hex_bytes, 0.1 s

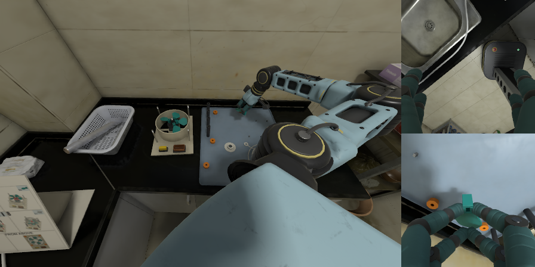R 223 482 555, -18 95 23, -77 1 -64, 6, tips 18 -11 130, 19 11 131, -19 4 130, -19 -6 130. L -396 270 -247, 0 100 0, 67 0 74, 112, tips 19 66 131, 19 -66 131, -19 -66 131, -19 66 131. Base. Head -48 51. Camera 600, 0 78 62, 100 0 0

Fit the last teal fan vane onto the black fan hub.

71290681578B80F6B6FFF800800800800800800800800800800800800800800800800800800000800800800800800800800800800800800800800800800800800
